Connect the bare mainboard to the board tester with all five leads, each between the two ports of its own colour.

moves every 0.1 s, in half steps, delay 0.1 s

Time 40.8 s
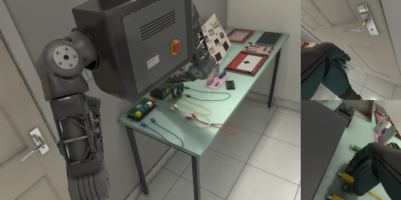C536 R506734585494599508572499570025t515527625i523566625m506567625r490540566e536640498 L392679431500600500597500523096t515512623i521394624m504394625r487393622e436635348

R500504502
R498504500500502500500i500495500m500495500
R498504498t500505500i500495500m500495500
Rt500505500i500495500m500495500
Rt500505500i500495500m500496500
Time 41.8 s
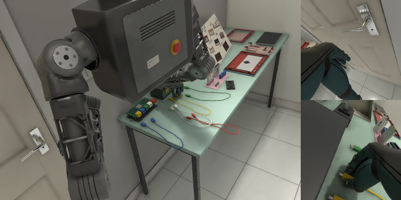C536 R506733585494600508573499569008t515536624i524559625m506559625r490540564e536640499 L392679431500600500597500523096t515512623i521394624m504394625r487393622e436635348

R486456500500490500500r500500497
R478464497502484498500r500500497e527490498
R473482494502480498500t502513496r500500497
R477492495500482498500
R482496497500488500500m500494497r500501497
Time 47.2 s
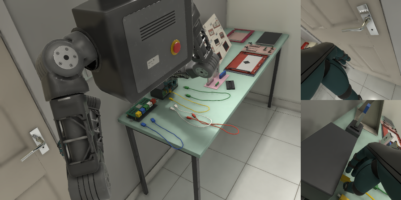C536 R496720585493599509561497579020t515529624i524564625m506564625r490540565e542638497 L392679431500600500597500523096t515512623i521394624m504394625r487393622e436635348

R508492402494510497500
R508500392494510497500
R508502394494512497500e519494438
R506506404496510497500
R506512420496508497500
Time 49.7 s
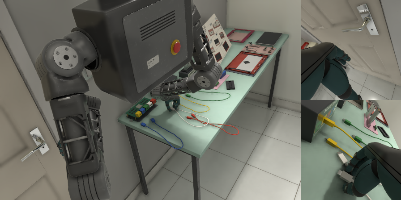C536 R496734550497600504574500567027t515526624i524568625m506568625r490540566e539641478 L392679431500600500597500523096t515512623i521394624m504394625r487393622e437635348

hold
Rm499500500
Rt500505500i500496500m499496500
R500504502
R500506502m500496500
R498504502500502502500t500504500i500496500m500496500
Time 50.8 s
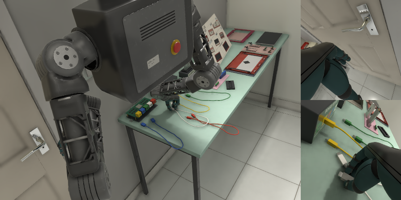C536 R496734551497600504575500567014t515533625i524561625m507562625r490540566e538641479 L392679431500600500597500523096t515512623i521394624m504394625r487393622e436635348

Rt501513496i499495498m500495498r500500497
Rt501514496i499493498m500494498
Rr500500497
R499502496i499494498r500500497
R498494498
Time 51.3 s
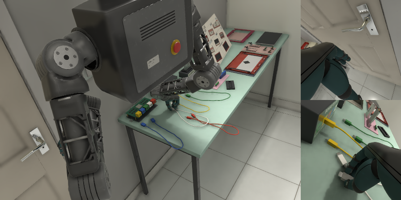C536 R496734551497600504575500567012t515534624i524561625m507561625r490540562e538641479 L392679431500600500597500523096t515512623i521394624m504394625r487393622e436635348

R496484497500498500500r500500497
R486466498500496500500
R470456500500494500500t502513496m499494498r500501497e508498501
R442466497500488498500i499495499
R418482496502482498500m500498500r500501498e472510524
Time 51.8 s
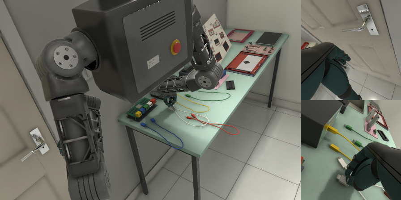C536 R491727550497600504572500569000t516545621i523556624m506556623r490541558e540641478 L392679431500600500597500523096t515512623i521394624m504394625r487393622e436635348

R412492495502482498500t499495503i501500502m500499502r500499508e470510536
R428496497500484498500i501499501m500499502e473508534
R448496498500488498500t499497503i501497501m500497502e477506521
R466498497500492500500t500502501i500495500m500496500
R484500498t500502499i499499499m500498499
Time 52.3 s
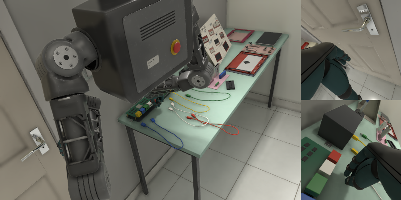C536 R473725549499600505561497579000t515541625i524554626m506554626r490540565e533643485 L392679431500600500597500523096t515512623i521394624m504394625r487393622e436635348

Rt501508497i499496498m500496498r500500499
Rt501512496i499494498m500494497r500500497
R500492500t501509497i499496499m500496498
R500478500t500497499i500504500m500505499r500500499
R514470498500504500500t500485500i500513500m500514500r500500502
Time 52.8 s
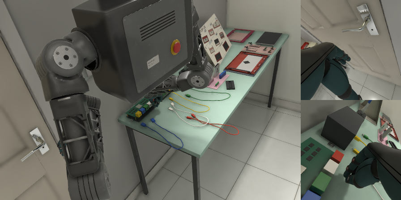C536 R471724549498600505561498579000t515544624i524552625m507552625r490540563e532643485 L392679431500600500597500523096t515512623i521394624m504394625r487393622e436635348

R537470493500510500500t500482501i501515501m500516501r500500503
R564478489498516502500i500512500
R583490486498522502500i500506500
R585502486500522502500e546480474
R573510486500518502500e539482482
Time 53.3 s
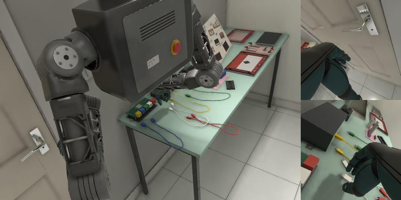C536 R486718546497600504571499571027t515526624i524568625m506568625r490540566e541640480 L392679431500600500597500523096t515512623i521394624m504394625r487393622e436635348

R554514490500512500500
R533518495
R517516496
R506508499
hold
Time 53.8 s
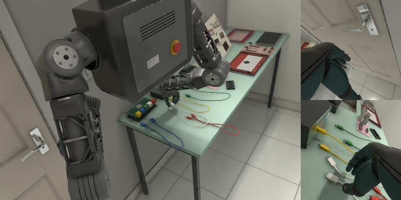C536 R497722545497600504576500565028t515526624i524568625m506568625r490540566e547637476 L392679431500600500597500523096t515512623i521394624m504394625r487393622e436635348

hold
hold
R495508509500498500500
R489518519500496500500
R487526522500496500500
R489532521498496500500
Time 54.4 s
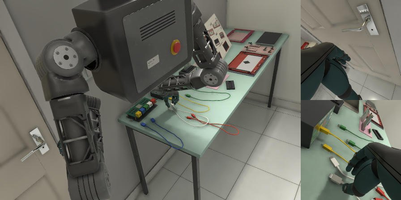C536 R495725547497600504574500567028t515526624i524568625m506568625r490540566e546638478 L392679431500600500597500523096t515512623i521394624m504394625r487393622e436635348

R492534513
R495532507
R498530500
R500524500
R500514500
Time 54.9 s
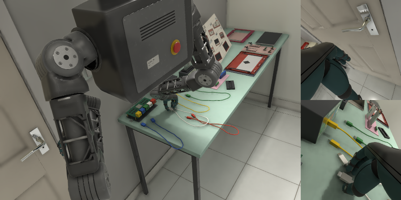C536 R494733550497600503574500568028t515526624i524568625m506568625r490540566e540641481 L392679431500600500597500523096t515512623i521394624m504394625r487393622e436635348

hold
hold
hold
hold
R502502500t500506500i500495500m500495500
R502506500
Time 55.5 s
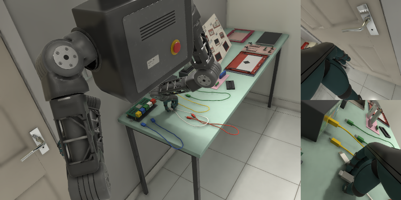C536 R494734550497600503574500568028t515526624i524568625m506568625r490540566e539641482 L392679431500600500597500523096t515512623i521394624m504394625r487393622e436635348

Rt500506500i500495500m500495500
Rt500504500i500495500m500495500
Rt500505500i500495500m500495500
Rt500505500i500495500m500495500
Rt500500499i499500500m500494500
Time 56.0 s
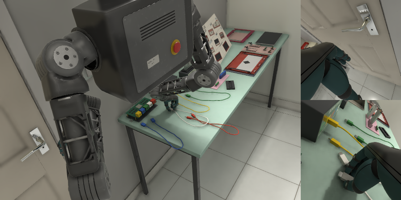C536 R494734550497600503574500568014t515532625i524561626m507562626r490540566e539641482 L392679431500600500597500523096t515512623i521394624m504394625r487393622e436635348

Rt500506498i499496499m500497499
Rt501511497i499494498m499495498r500500498
Rt501516496i499491498m499493497r500500497
hold
Rt501515495r500500497
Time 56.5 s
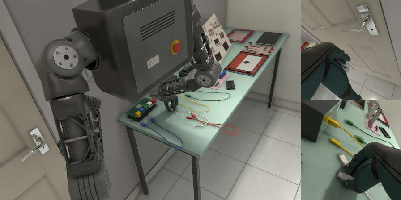C536 R494734550498600503574499568012t515533625i524560626m506561626r490540564e539641482 L392679431500600500597500523096t515512623i521394624m504394625r487393622e436635348

Ri498492497r500500497
hold
Rr500500497
hold
R499502496
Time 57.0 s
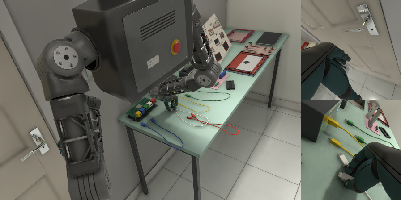C536 R494734550497600504574499568011t515534625i524559626m506560626r490540559e539641482 L392679431500600500597500523096t515512623i521394624m504394625r487393622e436635348

R499496496r500501498
R496484497
R490466501502498500500e514496500
R476456500502494500500r500501499e512496504
R448466498500488498500
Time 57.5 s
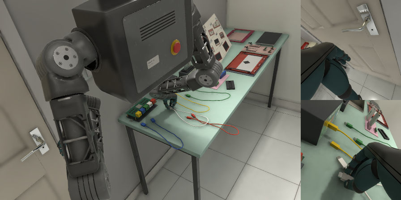C536 R492729550497600504573499569011t514534625i524559626m506560626r490541557e541640481 L392679431500600500597500523096t515512623i521394624m504394625r487393622e436635348

R421480499500482498500
R417490498502482498500
R432494496502484498500
R452496497500488498500
R468498499500492500500
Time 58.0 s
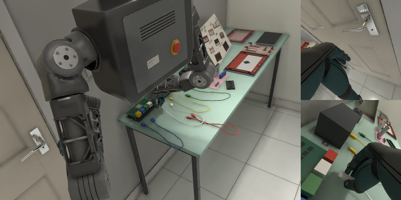C536 R474725549498600505562497578011t514534625i524559626m506560626r490542556e534643484 L392679431500600500597500523096t515512623i521394624m504394625r487393622e436635348

R484498500
hold
hold
hold
R497502504500504500500
R493502507500506500500
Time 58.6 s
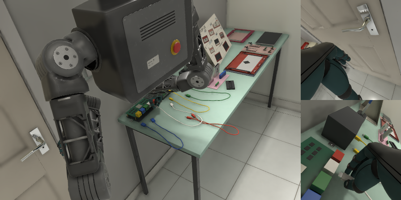C536 R471725549498600505560497580011t514534625i524559626m506560626r490542556e532643484 L392679431500600500597500523096t515512623i521394624m504394625r487393622e436635348

R491500507500506502500
R495500505502506502500
R495500505
R493498505
R494496501
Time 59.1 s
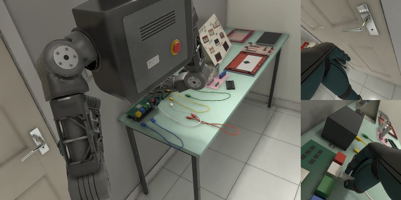C536 R470725551497600506564497577011t514534625i524559626m506560626r490542556e529644485 L392679431500600500597500523096t515512623i521394624m504394625r487393622e436635348

R496496497
R494498499e502498512
R493500503e501498520
R495500507500502500500e498500514
R493500505
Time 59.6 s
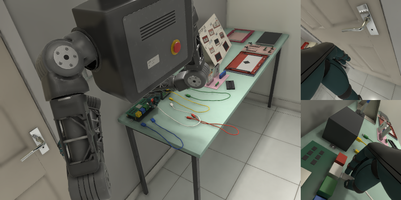C536 R469724551498600506564497577011t514534624i523560626m506560626r490542556e528644487 L392679431500600500597500523096t515512623i521394624m504394625r487393622e436634348

R493500503
hold
hold
R489498504t504518494i499490497m500491496r500501500
R483498508502502502500t505528489i498485495m500486494
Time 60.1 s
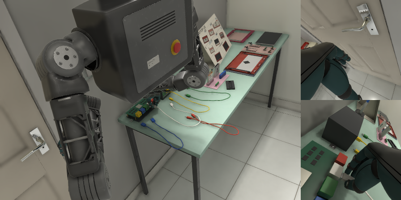C536 R469725551498600505565497576011t513534624i523559626m506561626r490542556e528644488 L392679431500600500597500523096t515512623i521394624m504394625r487393622e436635348

R478498509501504504500t506533485i497483493m499484492e484502512
R472496510501504504500i497483493e485500518
R468494511501504504500m499483491e483500520
R466494513501506504500t508532485i497482492e481502519
R464494513503504507500t507532485i497483493r500500499e480502515
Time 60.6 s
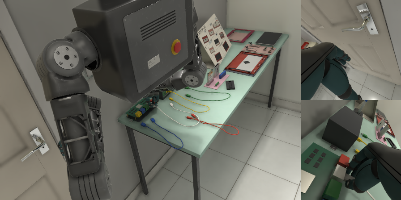C536 R467725552498600506568497573010t512536624i524559626m507561626r490543556e525644490 L393679431500600500597500523096t515512623i521394624m504394625r487393622e436634348

R460494514503502507500
R460492512
R462492513
R473494508501494506500
R485496504499488504500e511500492
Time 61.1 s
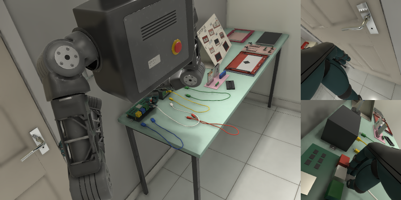C536 R466725552499600506571496571009t510537623i523560626m508562626r490543555e523644492 L393679431500600500597500523096t515512623i521394624m504394625r487393622e436634348

R496498501500486502500e518500488
R502498500500490502500
R502498500500494502500
Rt505532485m497484492
hold
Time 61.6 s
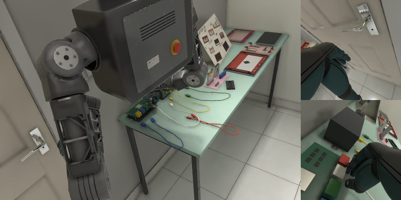C536 R467725552497600506565497576010t513536624i524560626m509561626r490543555e527644490 L392679431500600500597500523096t515512623i521394624m504394625r487393622e437635347

hold
Rt502517494i498491497m498492497
Rt501500500i500499500m501500500
Rt500498500i500502500m501502500
R500500500t500496500i500504500m501504500
Rt501494499i500507499m499506499r500499503
Rt502494500m498504500r500498506
Rt502497500i500505499m498501499r500498508
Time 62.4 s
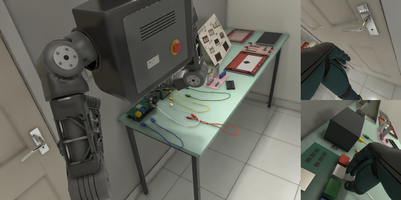C536 R467725552497600506565497576019t513531624i524563626m509565626r490543556e528644490 L392679431500600500597500523096t515512623i521394624m504394625r487393622e436635348

Rm499499500
R502494500m499499500r500499504
R504484499
R516474490498498500500i500499501r500500502
R535470479498496500500i500498501
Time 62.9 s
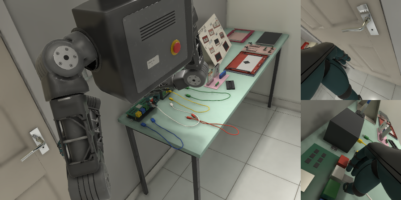C536 R467723552497600506565497576025t514528624i524568625m506566625r490540565e529644490 L392679431500600500597500523096t515512623i521394624m504394625r487393622e436635348

R559474468500494500500
R581488457500492500500
R592498449500490502500i500499500e597458472
R597500448500490502500e599448476
R596500450500490500500e592442477
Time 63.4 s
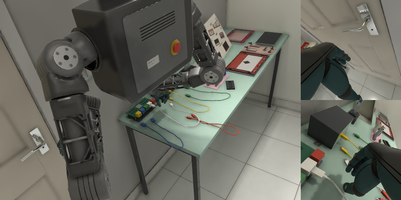C536 R484718542496600505560499580024t515528624i524566626m506566625r490541566e548637483 L392679431500600500597500523096t515512623i521394624m504394625r487393622e436635348

R596500450500490500500e584438476
R597500448500490502500e580432477
R597500448500490502500e574428481
R590502453500490502500e561432485
R577506459500492500500e544444488
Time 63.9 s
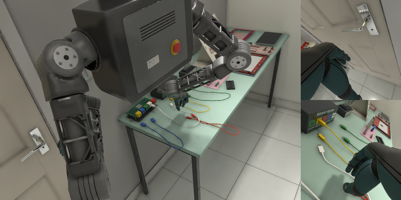C536 R510718528494600504552499586023t515528624i524566626m506566625r490541566e571620477 L392679431500600500597500523096t515512623i521394624m504394625r487393622e436635348

R557512468500494500500
R537520479
R520518491
R507510495
hold
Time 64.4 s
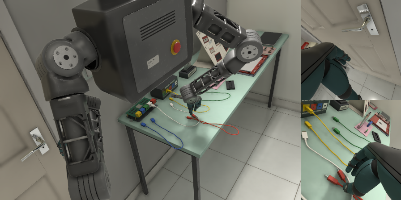C536 R524722521494600504548500588023t515528624i524566626m506566625r490541566e578611474 L392679431500600500597500523096t515512623i521394624m504394625r487393622e436635348

hold
hold
R489504508500502500500
R477512517
R466518525500504500500
R460522526500506500500
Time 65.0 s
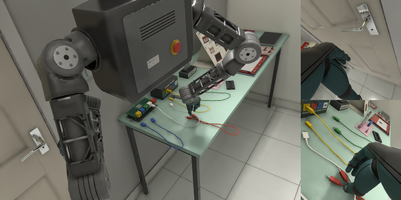C536 R522723522494600504549500587023t515528624i524566626m506566625r490541566e576614474 L392679431500600500597500523096t515512623i521394624m504394625r487393622e436635348

R464528523500506500500e468538511
R478532515500504500500
R493534507
R500534498
R511522494
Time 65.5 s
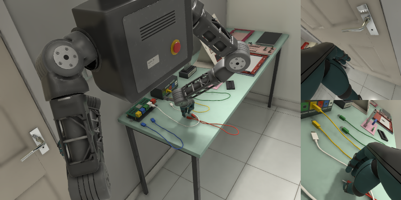C536 R515731527494600504552500585023t515528624i524566626m506566625r490541566e568623476 L392679431500600500597500523096t515512623i521394624m504394625r487393622e436635348

R518510488
R522504487
R518504488
R511502494
hold
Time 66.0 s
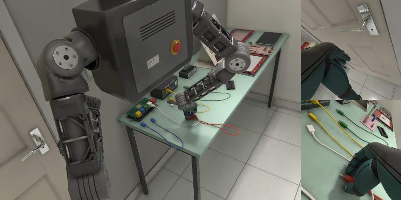C536 R519734525494600504552500585023t515528624i524566626m506566625r490541566e568622475 L392679431500600500597500523096t515512623i521394624m504394625r487393622e436635348

hold
hold
R502502498498502500500t500504500i500494500m500495500
R505504497498504500500
Ri500494500m500495500
